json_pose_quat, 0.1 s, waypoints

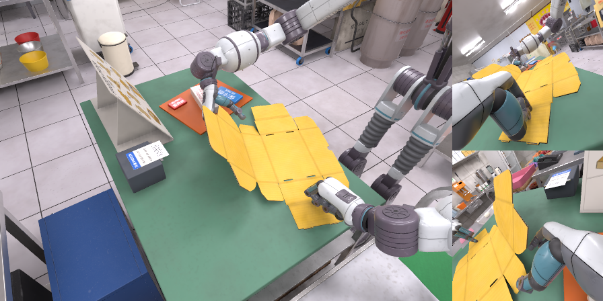R 646 -266 35, -47 69 -55, 88 36 -30, 50, tips 21 10 153, 21 105 154, 9 55 93. L 611 131 16, 3 -39 -92, -6 92 -39, 0, tips 30 -54 100, 25 -64 155, 9 -54 93. Base. Camera 1068 398 731, -35 -60 -72, -86 52 -1
{"right": {"position": [0.646, -0.266, 0.035], "rotation": [0.451, -0.548, -0.690, -0.138], "gripper": 0.050, "thumb": [0.021, 0.010, 0.153], "index": [0.021, 0.105, 0.154], "middle": [0.009, 0.055, 0.093]}, "left": {"position": [0.611, 0.131, 0.016], "rotation": [0.008, -0.035, 0.980, -0.198], "gripper": 0.000, "thumb": [0.030, -0.054, 0.100], "index": [0.025, -0.064, 0.155], "middle": [0.009, -0.054, 0.093]}, "base": [0.000, 0.000, 0.000]}

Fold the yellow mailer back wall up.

{"right": {"position": [0.647, -0.267, 0.034], "rotation": [0.454, -0.554, -0.683, -0.141], "thumb": [0.023, 0.010, 0.153], "index": [0.023, 0.106, 0.155], "middle": [0.009, 0.054, 0.094]}, "left": {"position": [0.611, 0.138, -0.005], "rotation": [0.008, -0.036, 0.983, -0.182], "index": [0.027, -0.048, 0.148], "middle": [0.009, -0.054, 0.094]}}
